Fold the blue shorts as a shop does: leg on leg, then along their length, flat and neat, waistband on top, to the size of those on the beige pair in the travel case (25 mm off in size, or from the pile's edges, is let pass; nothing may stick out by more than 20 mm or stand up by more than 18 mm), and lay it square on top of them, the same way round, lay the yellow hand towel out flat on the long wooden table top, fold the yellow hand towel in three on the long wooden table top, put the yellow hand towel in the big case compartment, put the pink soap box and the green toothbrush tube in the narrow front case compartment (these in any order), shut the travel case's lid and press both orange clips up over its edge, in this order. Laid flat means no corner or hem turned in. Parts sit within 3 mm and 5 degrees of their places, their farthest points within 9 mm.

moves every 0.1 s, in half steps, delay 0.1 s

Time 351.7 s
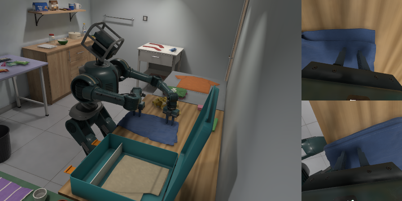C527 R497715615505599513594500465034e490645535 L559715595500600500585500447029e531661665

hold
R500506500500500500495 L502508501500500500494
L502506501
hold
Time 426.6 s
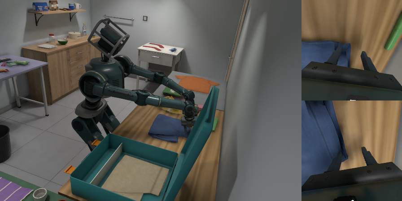C527 R593711560526596503593476473060e505646553 L600710595523597493587476456060e535648653

hold
R500502500
R500504500 L500502500
R500506500 L500506500
R500508500 L500508500
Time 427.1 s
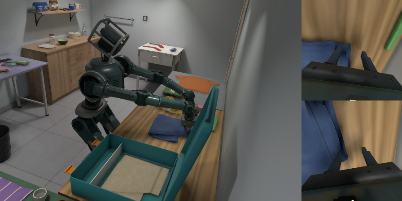C527 R593711560526596503593476473060e505646553 L600710595523597493587476456060e535648653

R500508500 L500506500
R500506500 L500506500
R499506502 L500506500
R499506502 L500508500
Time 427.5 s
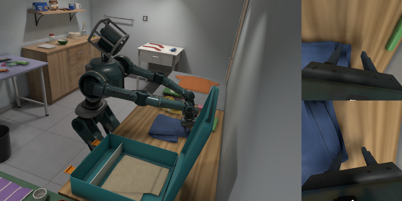C527 R593712560526596503593476473060e505647554 L600711595523597493587476456059e535649653

R500506500 L500506500
L500506500
R500506500 L500506500
hold
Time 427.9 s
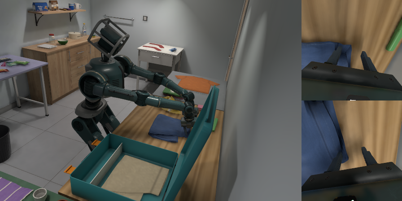C527 R593713560526596503593476473059e505647554 L600712595523597493587476456059e535650653

L500506500
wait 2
R500492500 L500494500
R498478499 L500480500
R494462499 L497462501
R488452500500500500497 L493452503500500500497
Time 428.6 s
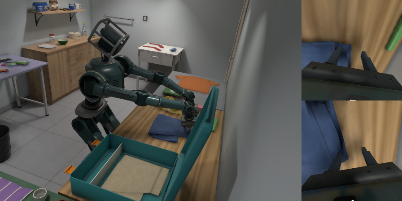C527 R593711560526597503593476473060e505645551 L600710595523597493587477456060e535649653

R477458500 L484458507
R463470499497500501500 L473472509502500501496
R443476498496500502500 L453478511
R426478499495500504495 L434480516501502503497
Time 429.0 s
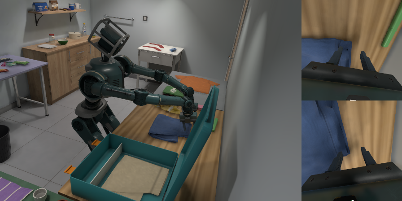C527 R588703560526597502593476473057e502638538 L597702597523597493587477456054e537645659

R407482499495500504500 L416482522
R397484500495500504497 L405484524501502503497
R390486501495500504500 L397486526
R387490504497500505497 L394488527501500503497
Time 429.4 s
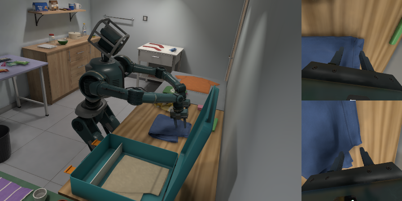C527 R570699560524597499593476473049e495629521 L581698601522597494586477455048e538644673

R388494507497500505500 L396492525501500503500
R397496507495500504500 L401494524502500504500
R409500510495500504500e473480474 L411500523
R419508514e480484483 L420508519
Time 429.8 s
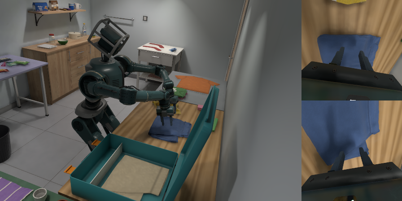C527 R547697561522597496594478474046e486623510 L559696606522597495586478455045e537643683

R427520516 L426520518
R434530516 L432528515501502503500e496510518
R447532514 L446530512
R463524510 L462524509499500502500
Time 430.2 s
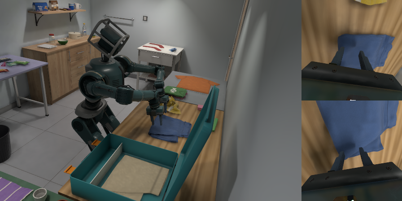C527 R531700564521598495594478474046e482622507 L544700610521598495586479454045e536645688

R481514505 L480514506
hold
hold
hold
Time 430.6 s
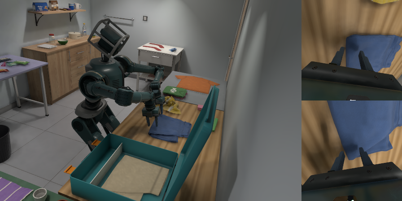C527 R526704565521598495594479474046e482623506 L539703611520598494587479455045e535647689

R499504502 L498504499
R496510502 L497510501
R492518502498500499500 L495518501501500498500
R492522502 L496522502499500497500
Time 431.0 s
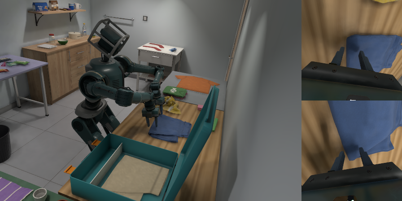C527 R526705566520598495594479474046e482624506 L538704611520598494587479454045e535647689

R493524503 L497524501
R496526502501500498500 L499526502
R499528502 L500526500
R501526498 L500524500
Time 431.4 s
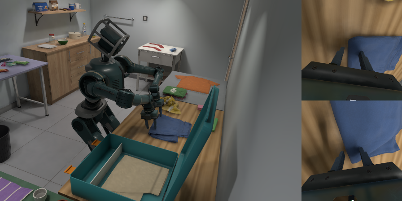C527 R524710566522597494594478474046e483627507 L538710612521597494586478454045e535650689

R503520499 L500520500
R502516501 L501516498
hold
hold
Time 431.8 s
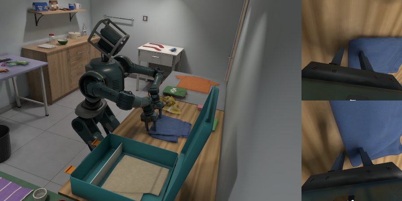C527 R525714566522597494594478474046e484629507 L538713612522597494586478454045e534652689

R501500498
hold
L502502501
R500502500
R500504500 L500504500
L500504500
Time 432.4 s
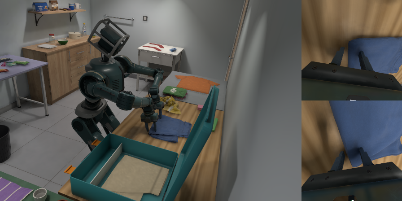C527 R525714566522597494594478474046e484630507 L538714612522597494586478454045e534653689

R500504500 L500504500
R500506500
R500506500 L500504500
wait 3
R500506500500500500496 L500504500500500500495
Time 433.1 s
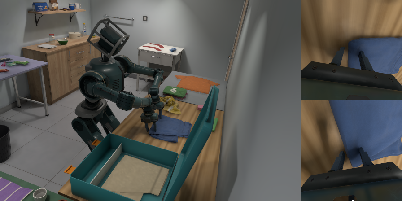C527 R525715566522597494594478474045e484630507 L538714612522597494586478454045e534653689

R503504499 L503504499
R505504499498500499493 L504504498500500500491
R508502498 L505504499
R504502498500500500495 L503504499500500500494
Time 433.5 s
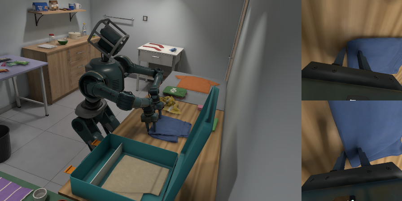C527 R525715566521597494594478474036e484630508 L539714611522597494586478454036e534653689

R505502499 L503504499
R504504498500500500493 L503504499502500501494
R504504498 L504504498
R504504498500500500495 L504504498502500501494
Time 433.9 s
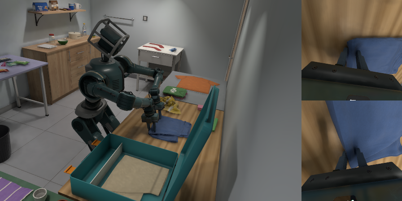C527 R526715566522597494594477474025e484630508 L539714611522597494586477455025e534653689

R504504498 L505504499
R504504498502500501493 L504506500502500501493
R504504498 L505506499
R505506499499502502491 L503506499502500501493
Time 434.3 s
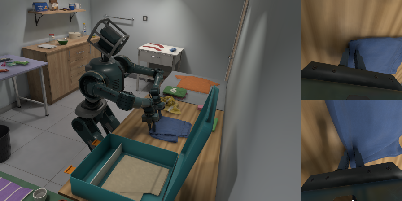C527 R527715565522597494594477474018e484630508 L540714610522597494586477455017e534653688

R507506497499502502491 L505506499
L505506499500500500493
R505506496
R507506497500500500494 L505506499502502501494
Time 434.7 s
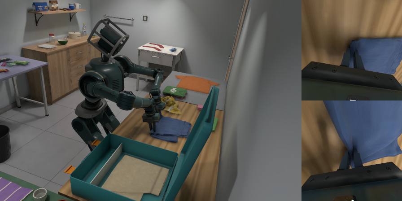C527 R528715565522597494594477474013e485630508 L541714610523597494586477455011e534653688

R507506497 L505506499502502501494
R505506496500500500494 L505506499502500501495
R504506498501500503494
R501508498501500503495 L503504499
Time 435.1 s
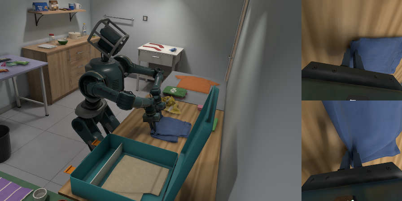C527 R529714565523597494594476474010e484630508 L541713610522597494586477455011e535653688

R500506500501500503495
R500506500500500500495
L503506499
R498508499
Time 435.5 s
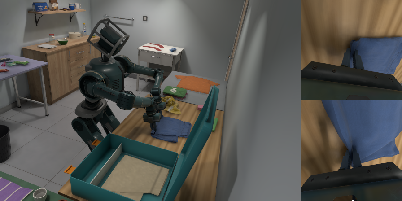C527 R529714565522597494594477474009e484630508 L542713610522597494586478455010e535653687

R498508499501502503500
hold
hold
R501492498 L504490500
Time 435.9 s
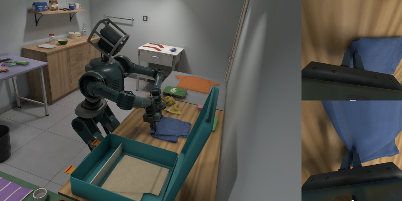C527 R529714565522597494594477474009e484630508 L542713610522597494586478455010e535653687

R504474498 L507470500
R509450496500500500500 L511448497498502499500
R512432496 L514430497
R516424496498500496500 L518420494498500496500
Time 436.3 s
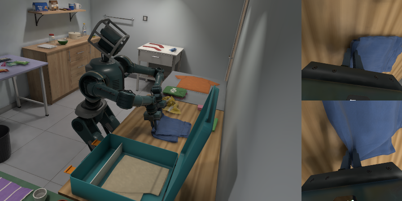C527 R530708565522597494594477474008e483627507 L543708609522597494586477454009e535650688

R520424494499500495500 L522422495499500495500
R526422492497500493500e488458500 L526424492500500493500
R529422492497500493500e491458504 L529424492498500492500
R531424491497500493500e491462504 L531424491498500492500
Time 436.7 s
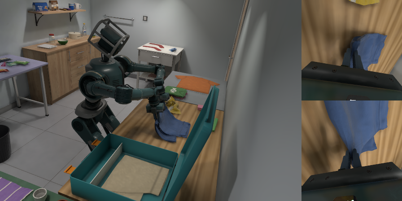C527 R534693563525597493593474474008e481619506 L547691608525596493585474454008e536643687

R531424491498500492500 L533426492498500492500
R532424489498500492500 L534426490498500492500
R532424489496500491500 L533426492498500492500e501460491
R534426490497500489500 L536424491497500489500e499454490
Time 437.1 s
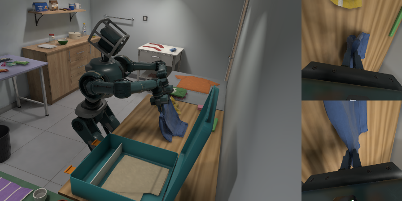C527 R541677561530595492592469474008e479612507 L554676606531595491584469455008e537635686

R536426491497500489500 L537424490497500489500e499462486
R535426489497500489500 L535426489497500489500e498466487
R532424489496500488500 L532426489497500489500
R528424489496500488500 L527424491497500489500
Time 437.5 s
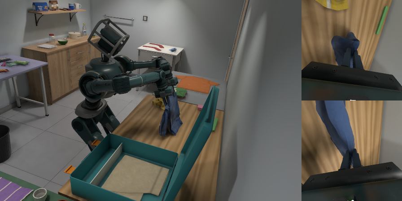C527 R548661559537592490589462475008e478607509 L561660604537592489581462456008e537627683

R522422487496500488500 L522422487497498489500
R515420483496500488500 L515420483497498486500
R509420477496500488500 L508420479497500486500
R503422472498500487500e474474493 L502422473497500486500
